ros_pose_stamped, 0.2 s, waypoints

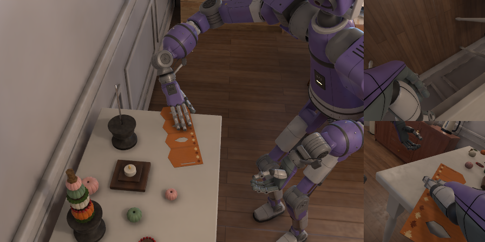R 446 -263 -6, -18 4 -98, 23 97 0, 29, tips 55 104 74, 27 143 97, 4 153 102, -18 145 97. L 385 155 2, 95 -31 -1, -5 -18 98, 26, tips 15 -26 125, 21 -67 125, 4 -68 126, -12 -68 122. Base. Camera 926 707 994, -32 -64 -69, -89 45 -1
right_pose: {position: {x: 0.4465, y: -0.2626, z: -0.0064}, orientation: {x: -0.115, y: -0.989, z: -0.009, w: 0.094}}
right_gripper: {position: 0.0289}
right_thumb: {thumb_x: 0.0550, thumb_y: 0.1043, thumb_z: 0.0739}
right_index: {index_x: 0.0268, index_y: 0.1432, index_z: 0.0970}
right_middle: {middle_x: 0.0042, middle_y: 0.1534, middle_z: 0.1019}
right_ring: {ring_x: -0.0177, ring_y: 0.1447, ring_z: 0.0972}
left_pose: {position: {x: 0.3853, y: 0.1551, z: 0.0021}, orientation: {x: 0.614, y: 0.360, z: 0.464, w: 0.527}}
left_gripper: {position: 0.0260}
left_thumb: {thumb_x: 0.0148, thumb_y: -0.0264, thumb_z: 0.1246}
left_index: {index_x: 0.0209, index_y: -0.0672, index_z: 0.1255}
left_middle: {middle_x: 0.0041, middle_y: -0.0676, middle_z: 0.1256}
left_ring: {ring_x: -0.0124, ring_y: -0.0680, ring_z: 0.1216}
base: {forward: 0.0000, left: 0.0000, turn_left: 0.000}

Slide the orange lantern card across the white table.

right_pose: {position: {x: 0.4427, y: -0.2400, z: -0.0106}, orientation: {x: -0.119, y: -0.988, z: -0.009, w: 0.096}}
right_gripper: {position: 0.0286}
right_thumb: {thumb_x: 0.0551, thumb_y: 0.1044, thumb_z: 0.0738}
right_index: {index_x: 0.0269, index_y: 0.1430, index_z: 0.0969}
right_middle: {middle_x: 0.0041, middle_y: 0.1532, middle_z: 0.1021}
right_ring: {ring_x: -0.0176, ring_y: 0.1438, ring_z: 0.0989}
left_pose: {position: {x: 0.3856, y: 0.1555, z: 0.0023}, orientation: {x: 0.614, y: 0.360, z: 0.464, w: 0.527}}
left_gripper: {position: 0.0257}
left_thumb: {thumb_x: 0.0147, thumb_y: -0.0262, thumb_z: 0.1247}
left_index: {index_x: 0.0209, index_y: -0.0674, index_z: 0.1255}
left_middle: {middle_x: 0.0041, middle_y: -0.0678, middle_z: 0.1257}
left_ring: {ring_x: -0.0125, ring_y: -0.0679, ring_z: 0.1217}
base: {forward: 0.0000, left: 0.0001, turn_left: 0.000}
